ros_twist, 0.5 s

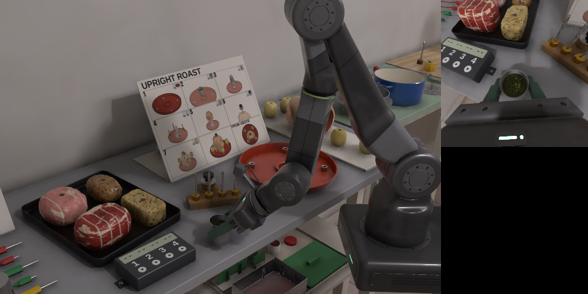R 490 27 37, 68 -25 -69, -34 -94 0, 53. Camera 485 1054 763, 0 -89 -45, -100 -2 2

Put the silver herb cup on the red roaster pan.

twist: {linear: {x: -0.032, y: -0.058, z: 0.109}, angular: {x: 0.00, y: -0.01, z: -0.27}}
gripper: {position: 0.045}
